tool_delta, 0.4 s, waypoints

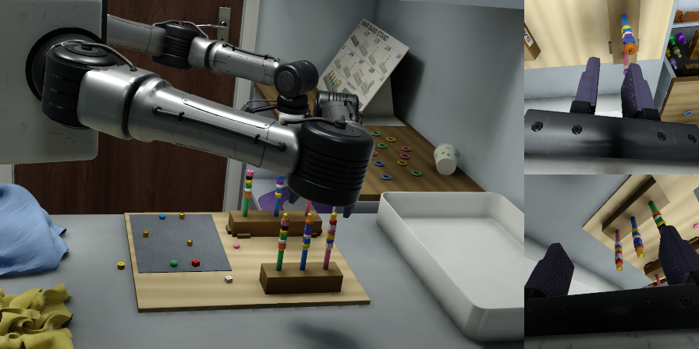R 175 584 1272, 0 100 0, -93 0 37, 94. L 123 614 1567, 1 100 0, 5 -1 100, 26. Base. Camera 831, 4 39 92, 99 -11 0

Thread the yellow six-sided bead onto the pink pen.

R500500500500500500500 L619422538500501472500 B500500500
